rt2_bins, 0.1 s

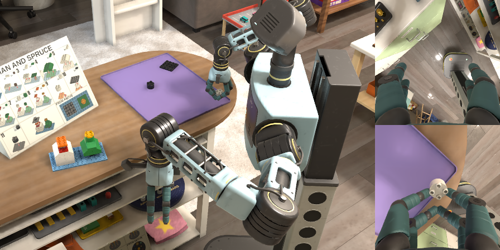R 185 -447 63, 0 0 -100, -98 21 0, 23, tips 19 -18 129, 19 21 131, -19 5 125, -19 -5 125. L 369 323 287, 0 0 -100, 0 -100 0, 112, tips 19 66 131, 19 -66 131, -19 -66 131, -19 66 131. Base. Camera 315 1189 1231, -1 -78 -63, -100 -2 3

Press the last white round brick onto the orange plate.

0 128 128 145 128 128 128 237 128 128 128 128 128 128 128 128 128 128 128 128 128 128 128 128 128 128 0 128 128 128 128 128 128 128 128 128 128 128 128 128 128 128
